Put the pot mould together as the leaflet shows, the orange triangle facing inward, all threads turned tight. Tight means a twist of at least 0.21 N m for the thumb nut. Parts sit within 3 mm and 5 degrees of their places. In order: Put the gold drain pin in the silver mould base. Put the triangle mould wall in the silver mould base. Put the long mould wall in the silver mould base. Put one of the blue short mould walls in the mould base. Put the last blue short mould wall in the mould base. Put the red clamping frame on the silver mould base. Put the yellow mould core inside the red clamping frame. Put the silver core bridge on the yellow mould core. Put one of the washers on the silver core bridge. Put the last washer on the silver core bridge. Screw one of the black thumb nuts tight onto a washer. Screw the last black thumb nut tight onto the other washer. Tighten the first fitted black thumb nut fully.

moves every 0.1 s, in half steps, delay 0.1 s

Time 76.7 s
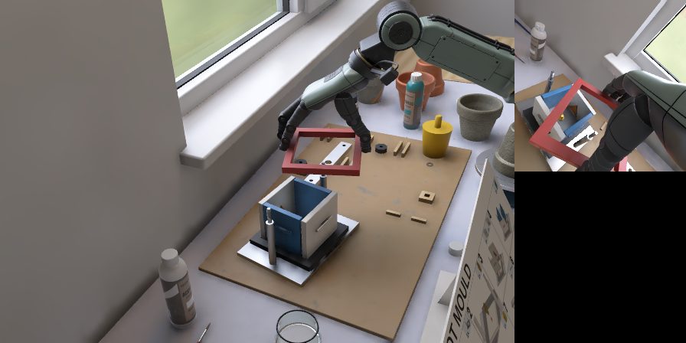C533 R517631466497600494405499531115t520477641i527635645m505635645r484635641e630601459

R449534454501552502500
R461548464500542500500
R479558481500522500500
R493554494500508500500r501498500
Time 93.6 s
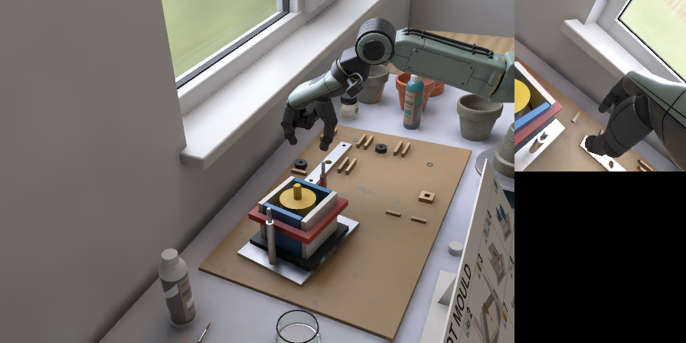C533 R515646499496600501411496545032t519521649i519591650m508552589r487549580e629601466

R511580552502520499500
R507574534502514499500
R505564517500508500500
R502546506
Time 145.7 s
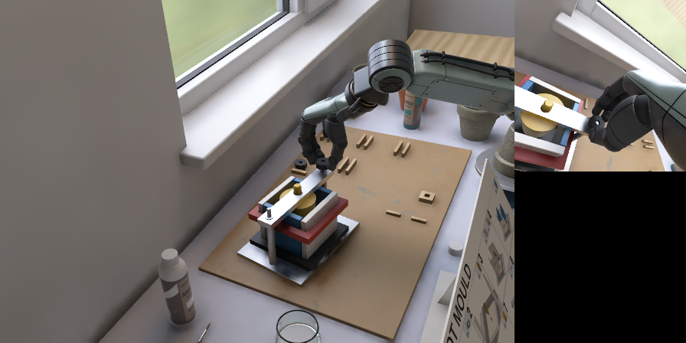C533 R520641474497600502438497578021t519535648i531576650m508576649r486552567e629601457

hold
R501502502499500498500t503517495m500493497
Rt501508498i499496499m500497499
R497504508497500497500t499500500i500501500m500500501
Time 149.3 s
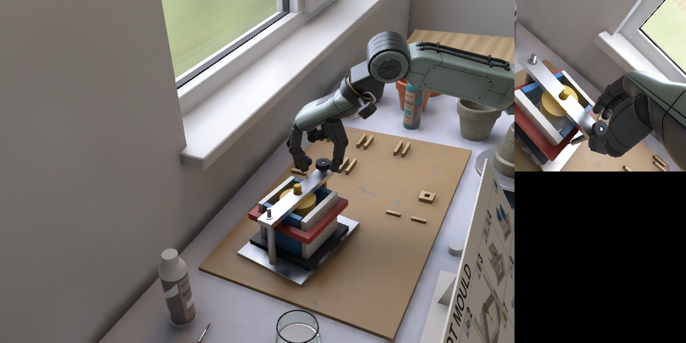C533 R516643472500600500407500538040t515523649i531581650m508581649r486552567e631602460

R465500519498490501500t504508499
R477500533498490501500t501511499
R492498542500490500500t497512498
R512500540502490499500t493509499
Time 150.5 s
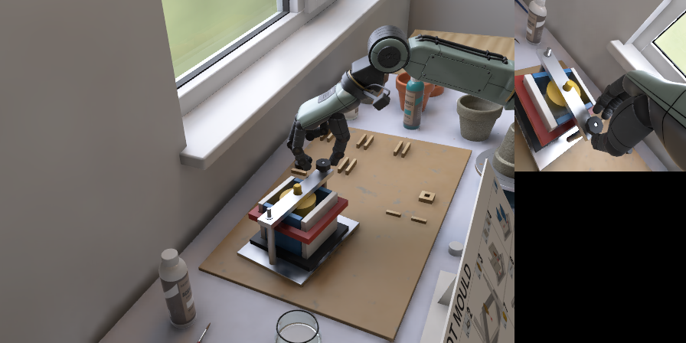C533 R518643474500600500401500516035t511527648i531581650m508581649r486552567e633602462

R464500480498490501500t507503500
R461500499500490500500t506507500
R464500517500490500500t503509499
R477500533500490500500t499511499
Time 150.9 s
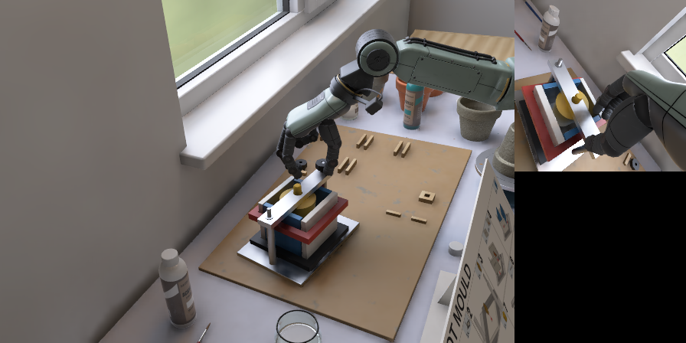C533 R511643470500600500400500507039t523523650i531581650m508581649r486552567e625600462

R492500542501490502500t496509499
R510500541501490502500t492505499
R527502534500488500500t490498500
R540504518500488500500t490492501
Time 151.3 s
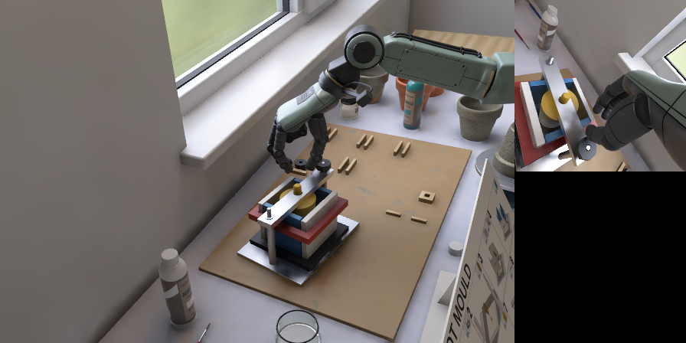C533 R510643476500600500400500499022t524541646i531581650m508581649r486552567e624599465

R546506501500490500500t493488502
R540506481499490498500t497487502
R526502470499490498500t501489501
R514502477t504493501
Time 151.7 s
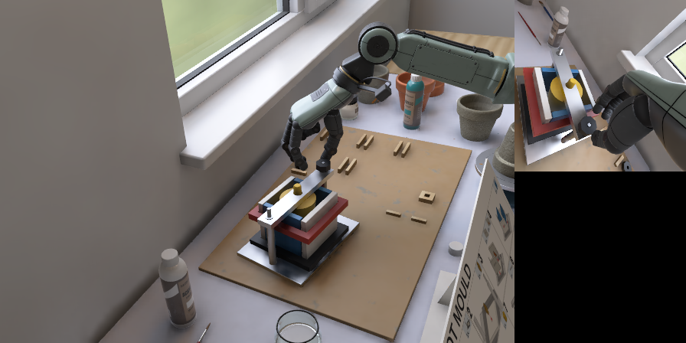C533 R518643476500600500400500491033t512529648i531581650m508581649r486552567e631601464

Rt506497501
R500500500500500500500t504501500r500499501
R501500502t503504500i500501500m500501500r500498506
R500500500
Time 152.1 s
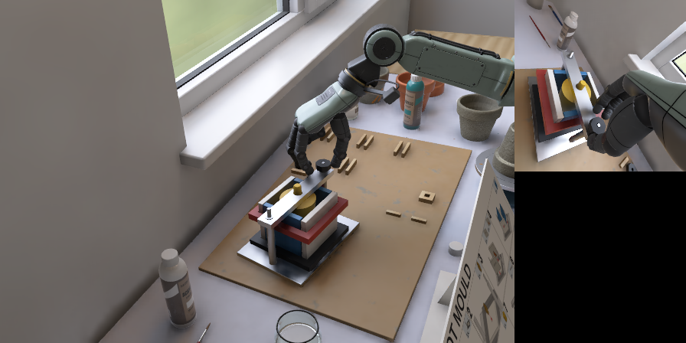C533 R519644473500600500401500490037t518525649i531581650m508582649r486551568e631602464

R494500485t501504500r501499507
R486500471
R475500471t502505499
R463498483t503507499
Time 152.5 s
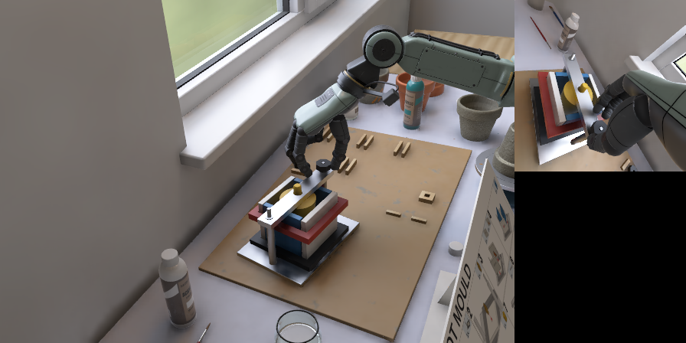C533 R518644471500600500401500490039t518525649i531582650m508582649r487549575e630601463

R457498500t501509499
R460498519t499510499
R475498534t496509499
R492500542t493504499
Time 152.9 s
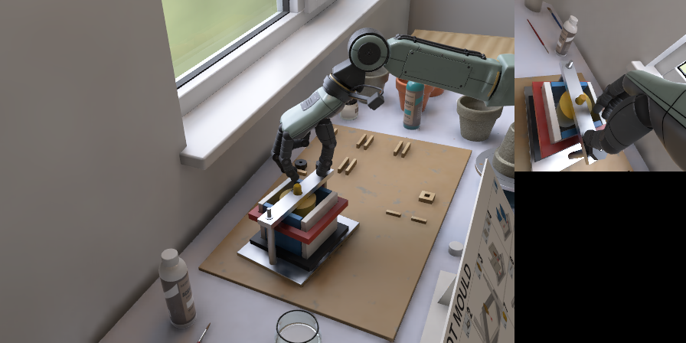C533 R510643469500600499401500490032t526531649i531582650m508582649r487549576e624599464

R510502541t492499500
R527502534t493495500
R537502517t495492501
R541502500t498490502
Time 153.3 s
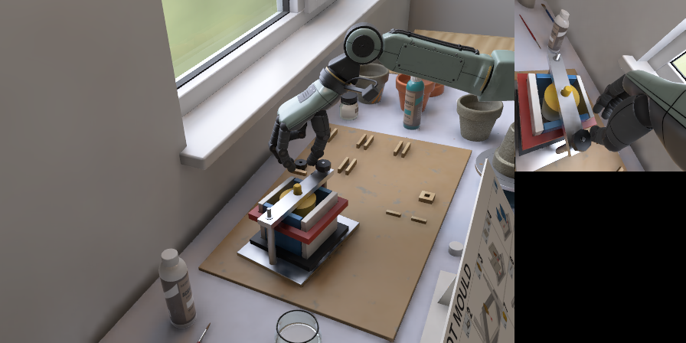C533 R511643477500600499401500490024t518539647i531582650m508582649r487549576e624599466

R534502482t500492501
R525502472t503493501
R514502477t505495501
Rt505498501
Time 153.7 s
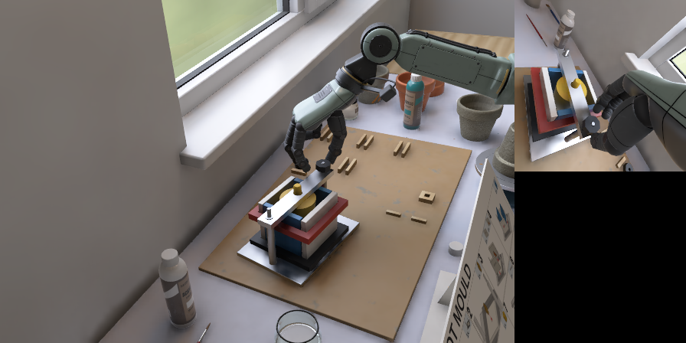C533 R518644475500600499401500490035t514528648i531582650m508582649r487549576e631601464

Rt504500501
Rt504502500
R500500500500502500500t502502500i500499500r500499504
R502498499500510500500t500502499i500496500m500496500
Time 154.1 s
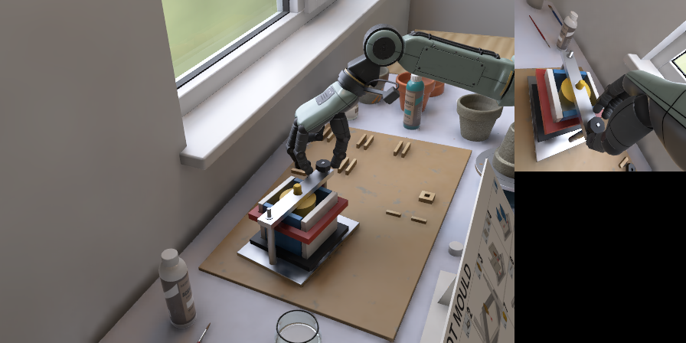C533 R519644474500600500401500490038t520526649i531582650m508582649r487549576e631602464

R504498498500518500500
R506498500502530499500i500496500m500496500
R506496500502538499500i500496500m500496500
R504496500500532500500i500496500m500496500
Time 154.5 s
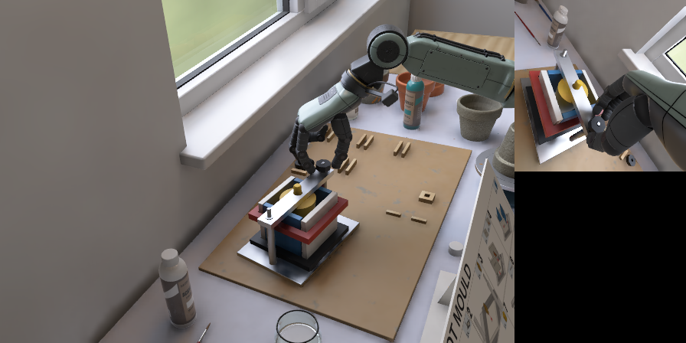C533 R520643474500600500400500508032t519527648i531578650m508578649r487548580e634602462

R504498500500522500500i500496500m500496500
R502500499500514500500t500501500i500501500m501500500
R502500499500508500500t501509499i499497499m500497499r500500498
R503500501500504500500t502519496i499492497m500492496r500500496
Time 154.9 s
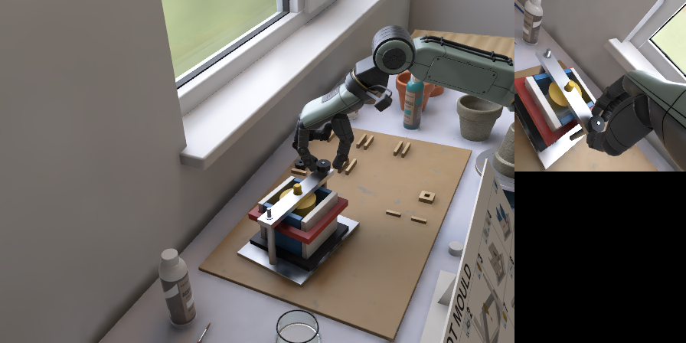C533 R520643474500600500403500522030t519527648i531575650m508577650r487548580e634602461

R503500501502506499500t502528492i498486495m499486494
R503500501502512499500t502526492i498486495m499486494r500500496
R502500499500520500500t502526491i497484495m499484494r500500497
R501500502500538500500t503526491r500500497
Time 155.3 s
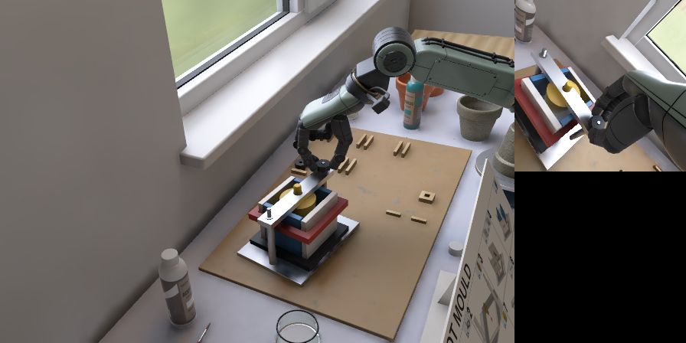C533 R520643474500600500404500528021t520535648i531574649m508576649r487548576e635602461

R501500502500554500500r500500497
R503500501500562500500r500501497
R503500501499564498500
R501500502501568497500r500501497
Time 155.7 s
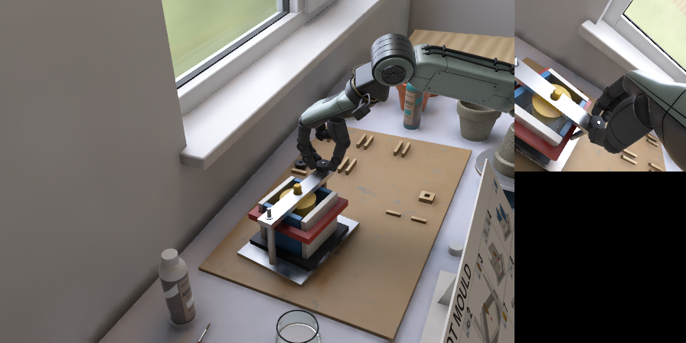C533 R520643474500600500421500561021t520535648i531574650m508575650r487549571e632602458

R501500502501574497500
R503500501500576500500
R503500501500576500500t505527491r500502499
R503500501501570497500
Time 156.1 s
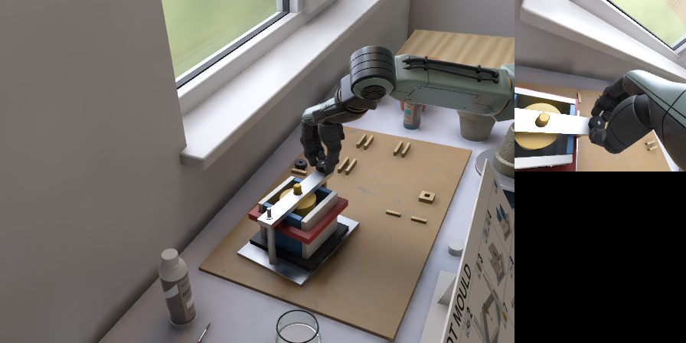C533 R520643474499600500464500593021t518535648i531573650m508575650r487550569e620598455

R504500500501560497500
R504500500499546498500
R505500502499530498500t510527491r499500499
R507500501499518498500
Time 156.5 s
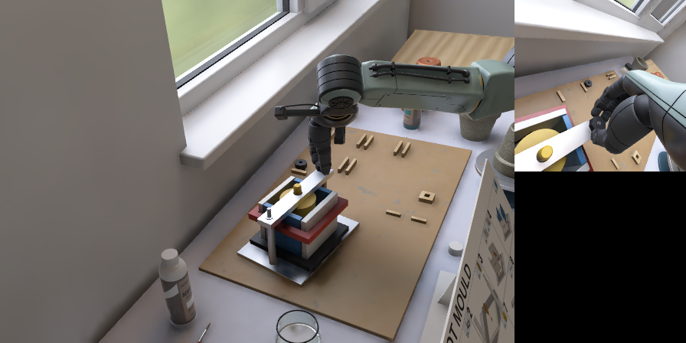C533 R520643474499600501508499600020t514535647i531573649m508576650r487551568e608592453

hold
Rt513528491m499484493
hold
hold
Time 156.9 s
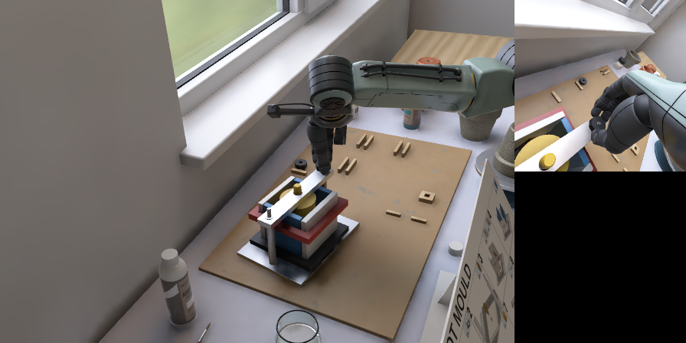C533 R520643474500600501515499599020t514535647i531573649m508575650r486551567e605591452

R504500500497510499500
R504500500497520499500t514528490i497485494
R504500500499530498500
R504500500500538500500
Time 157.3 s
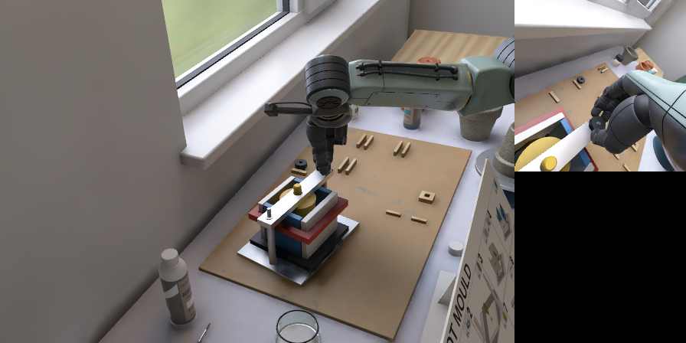C533 R520643474500600500521500598020t515534648i532573649m508575650r486551567e603590452

R504500500498532501500
R504500500497522499500t515529490
hold
R504500498499506498500t517529490
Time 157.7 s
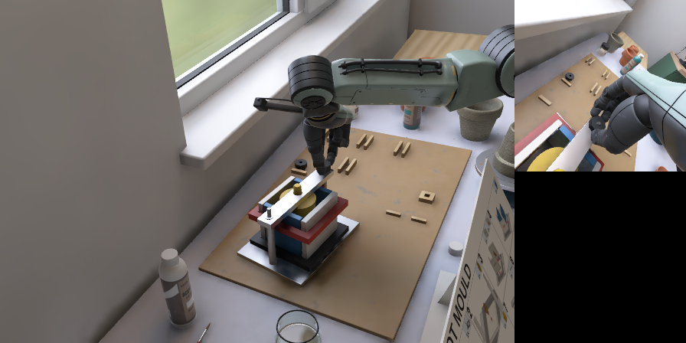C533 R520643474500600500541500591020t514534647i532572649m508575650r486551567e597586452

hold
hold
R504498500t513522494i497488496m499488495
R504498500498502501500t505508499i499496499m500496499
R504496498t500499500i500501500m500501500
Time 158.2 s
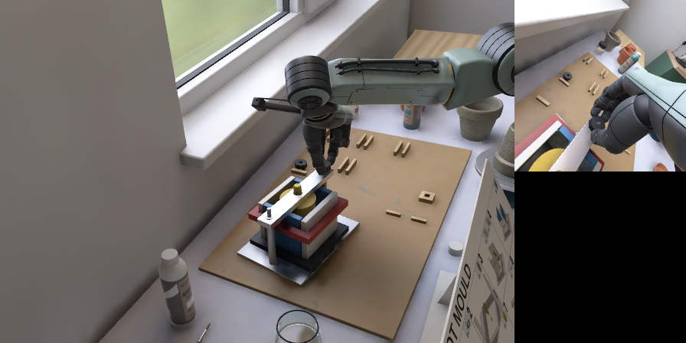C533 R520643474501600501543499590020t515534648i533572649m508575650r486551567e597585452

hold
R500494500498492501500i499500500m500502500
R498490501500480500500t500500499i499500500
R500488500500472500500t500498500i500502500m500503500
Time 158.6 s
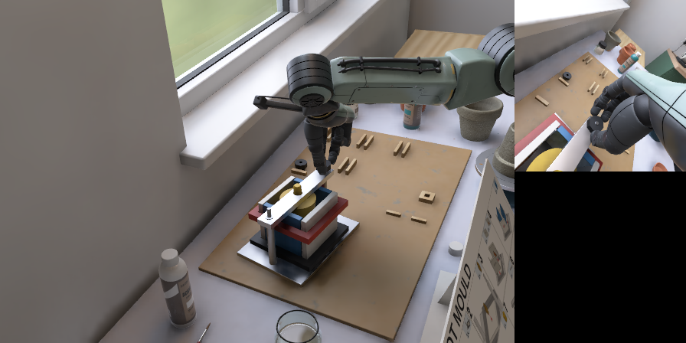C533 R521642474500600500539500592024t514532648i533575650m508576650r486551567e599587452

R502486499500466500500t502494500i500509499m500507500r500499504
R500482500500464500500t503491501i499512500m500510500r500499506
R500478500500466500500t504494501m500508500r500499507
R498478505500476500500r501499507
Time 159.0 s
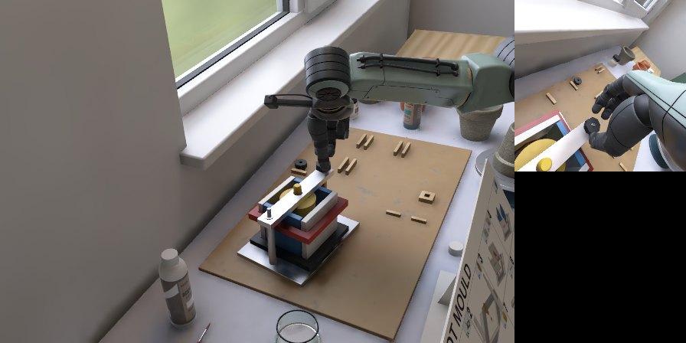C533 R521639474500600500518500598037t516527648i532583649m508583650r486550571e604590452

R498482516500484500500i499502500r501499506
R494490544500476500500r500499504
R490500569500460500500r500499502
R487510588501450502500
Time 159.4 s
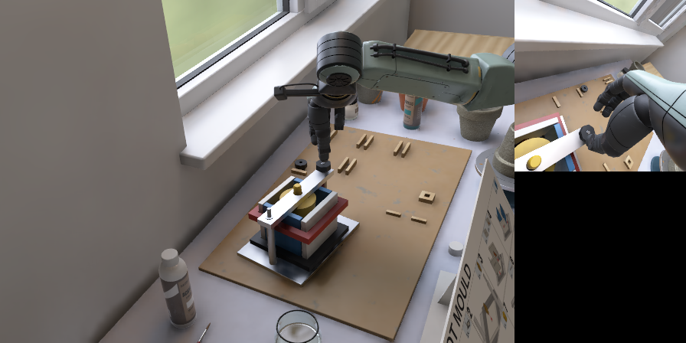C533 R520635480501600500495500600044t519524649i531588650m508587650r486549579e610594456

R488522598501446502500r500500501
R489532600501446502500
R486540597502446504500
R486548592502446504500
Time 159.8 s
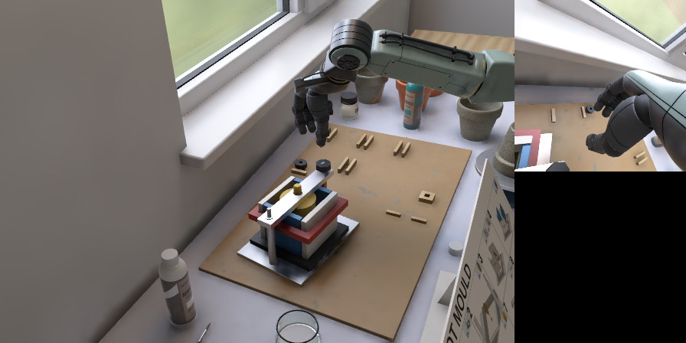C533 R517640501501600500456500590045t519524649i531588650m508587650r486549580e618597465

R487552590502448504500
R489558584502452504500
R491564577502458504500
R494564559502468504500
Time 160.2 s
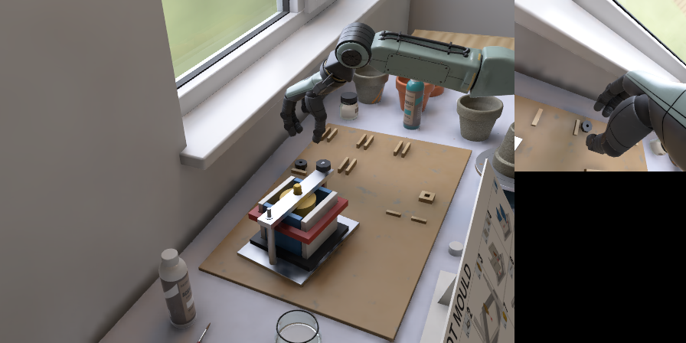C533 R514652520500600501425500566045t519524649i531588650m508587650r486549580e620597473

R495558539501480502500
R498544520501490502500
R499528507
R500514500
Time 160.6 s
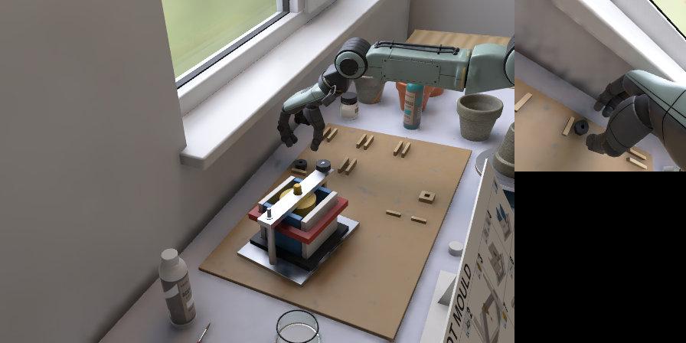C533 R513663528500600501417499555045t519524649i531588650m508587650r486549580e618596477

hold
hold
R499512498t501504500i500497500m500496500
R498524494t501505500i500496500m500495500
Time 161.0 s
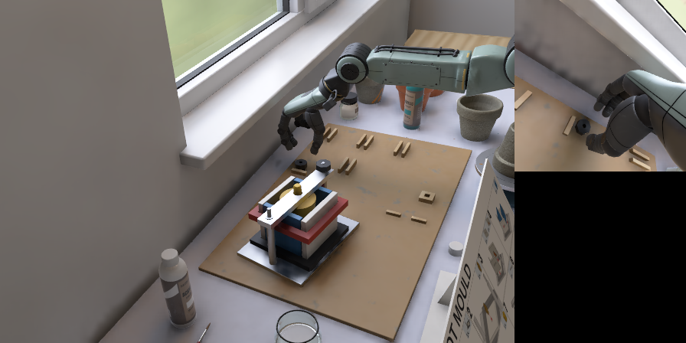C533 R513664528499600501417498556044t519524649i531588650m508587650r486549580e618596477

R496528491500504500500i500496500m500495500
R495528489t500504500i500496500m500495500
R497526493499502503500t500504500i500496500m500495500
R498524496t500504500i500496500m500495500
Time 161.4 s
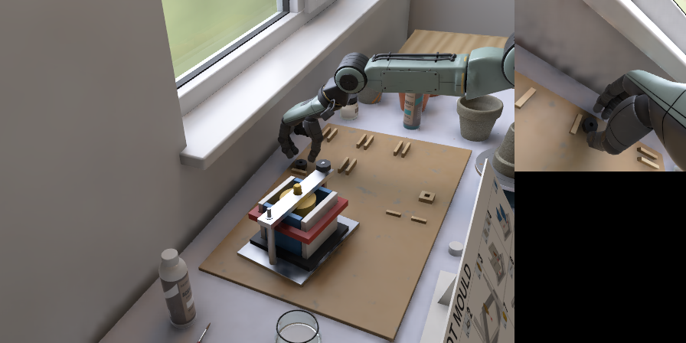C533 R512670526499600501418499557034t520529649i531583650m508581650r486549580e617595477

R499518498500502500500t500504500i500496500m500495500
R500512500t500504500i500496500m500498500
R500508500500498500500t500504500i500496500m500501500
R500504500500496500500t500503499i500499500m500498499
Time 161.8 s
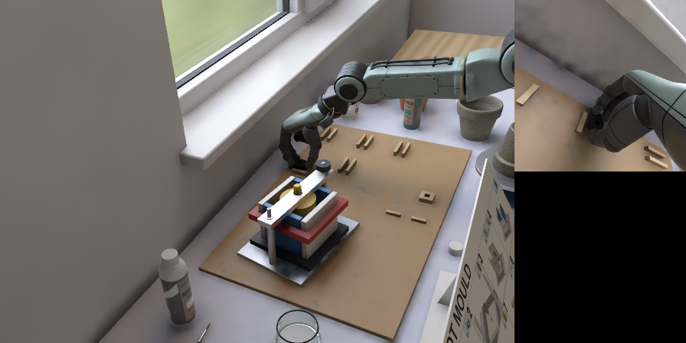C533 R512674526499600501418498558025t520533649i531578650m508576650r486549580e616595477

R500502500500494500500t501510497i499496499m500494498r500500497
R500502500500494500500t502517495i499493497m500490496r500500496
R500502500500494500500t501512497i499494498m500493498
R500498500500494500500m500494498r500500497
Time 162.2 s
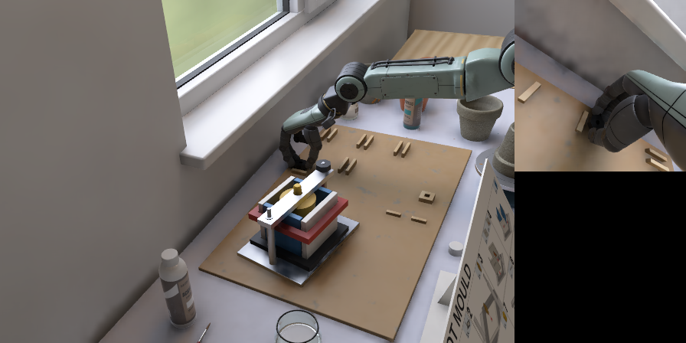C533 R512674525498600501416498555022t520535648i531578650m508575649r486549577e616595477

R500486500i499495499r500500497
R499470498r500500497
R499442492500496500500r500501497
R497420482500490500500r500501497
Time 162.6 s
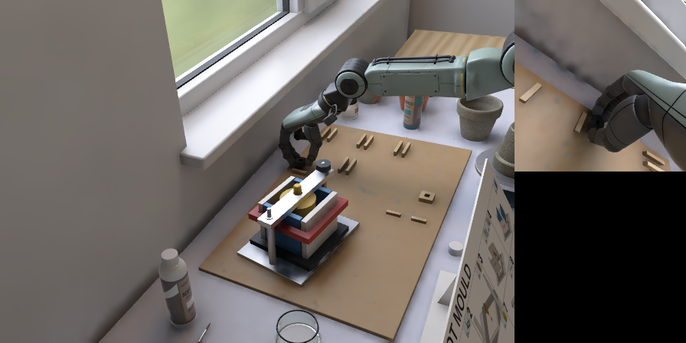C533 R512670525498600501415498552023t520535648i531578650m508575650r486549573e618596476

R492410464500480500500t501512497r500501497
R488410444499470498500t501514496i499493498m500493497r500501497
R483422427499460498500t501516496i499492498m500492497r500501497
R480434415499452498500t501517496r500501498
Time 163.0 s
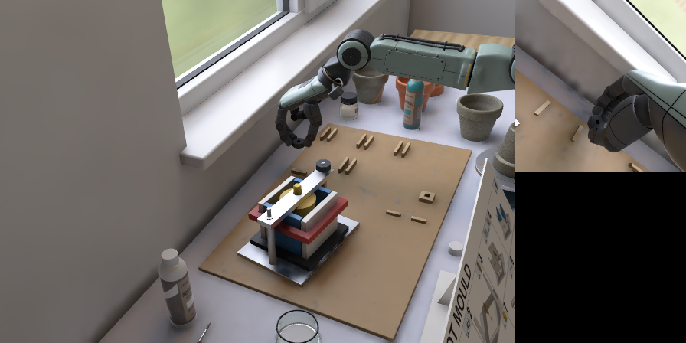C533 R510650516498600501407498536022t520535648i531578650m508575650r486550569e620597474

R479446407497446499500r500501499
R476454400497442499500t501517495m499491497
R477464397497442499500
R475472393497440499500
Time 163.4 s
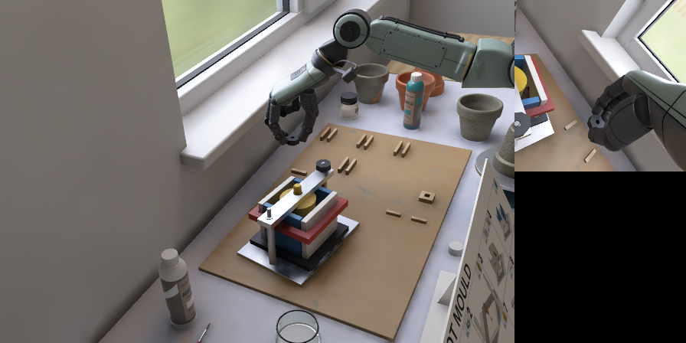C533 R505639495498600501400498496022t520536648i531578650m508575650r486552567e616595472

R475478391498438501500
R475484391498440501500
R475488391497440499500
R474492390497438499500
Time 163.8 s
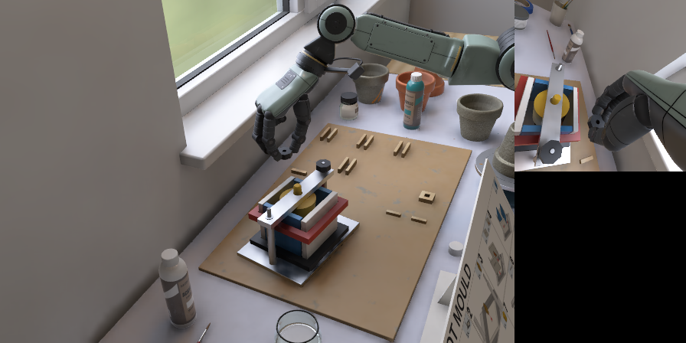C533 R500635475498600500409498458022t520536648i531578650m507575650r486552567e609593471

R474496390498438501500
R475500393498440501500
R478504405497448499500
R482506421497456499500
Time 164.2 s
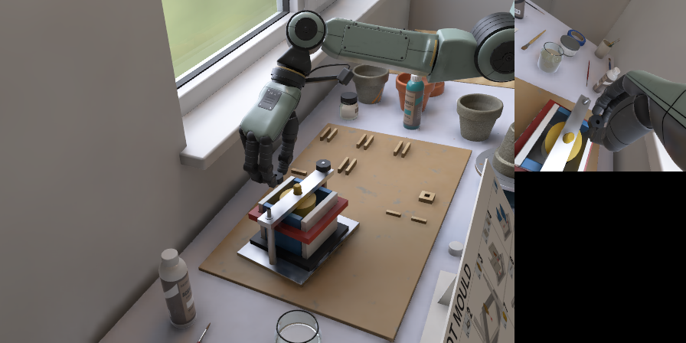C533 R494635449499600499441499419022t520536648i531578650m507575650r486552568e592582466

R489506446498470501500
R493506468498482501500
R498504486
Rt500510497i499494498m500494497
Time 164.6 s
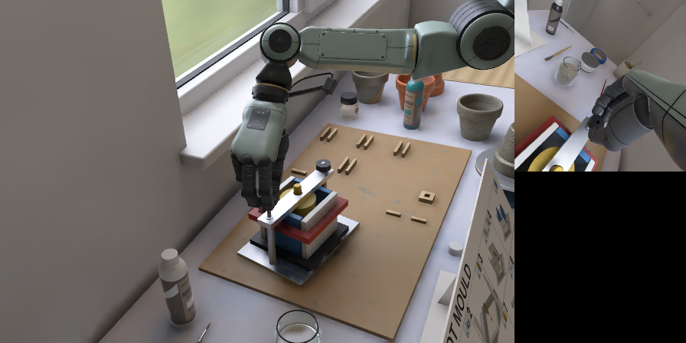C533 R492636438500600498459498409022t520536648i531578650m507575650r486552568e586577463

hold
hold
R498502501499500503500i499495499m500495498
R496506502t501512497
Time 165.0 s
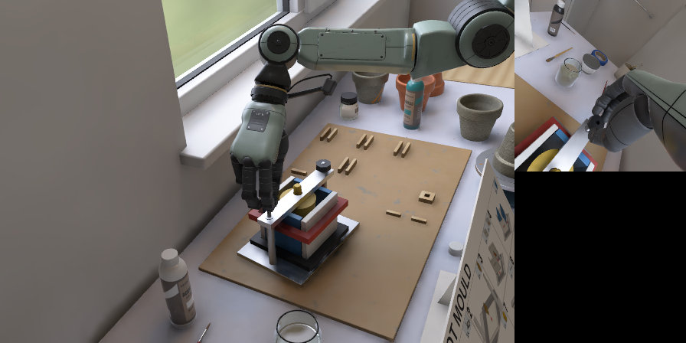C533 R492636438499600498459498409022t520535648i531577649m507575649r486552568e586577463

R498512501
R500514500
R500516500
R500516500
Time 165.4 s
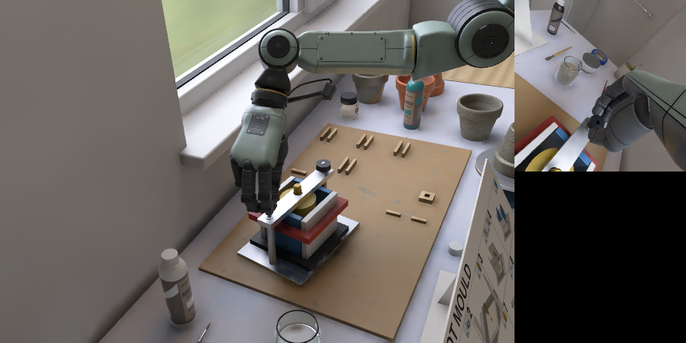C533 R492639438498600498459497409022t520535648i531577650m508575649r486552568e586577463

R500512500
R500510500501502502500
R500504500501516502500
R500504500500534500500i499494498
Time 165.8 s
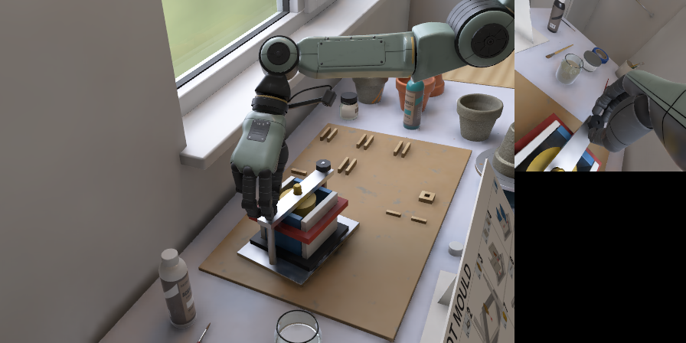C533 R492641438498600498458497409022t520535648i531577650m508575649r486552568e586577463

R500504500500550500500t501514496i499493498m500493498
R500504500500562500500t501516496i499492498
R500504500501566502500t501517495m500492497
R500504500501562502500
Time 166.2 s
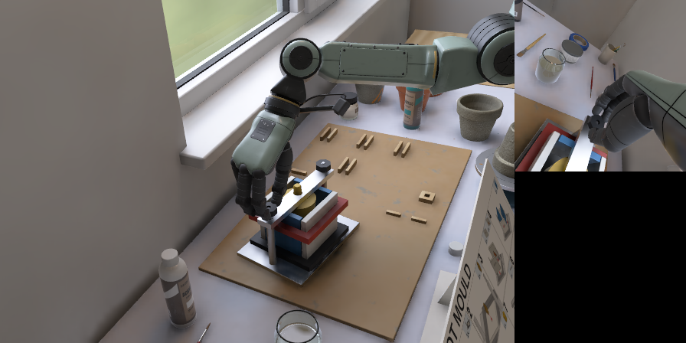C533 R492641438498600498430497429022t520535648i531577650m508575650r486552568e596586461

R500504500501560502500
R500504500500560500500
R500504500500558500500
R498504501501550502500
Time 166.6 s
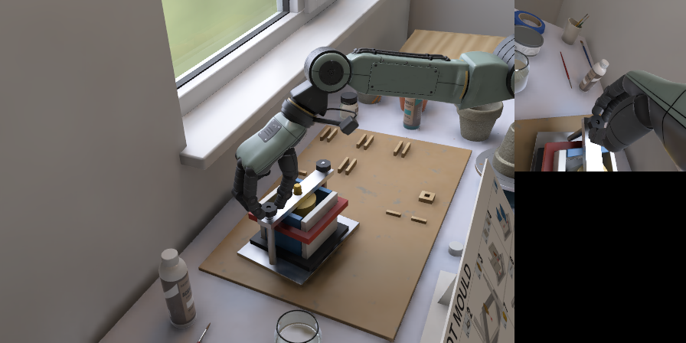C533 R492642438497600499404497473022t519535648i531577650m508575649r486552568e607592455

R498502501501528502500
hold
hold
Rt502515496i499493498m500494498
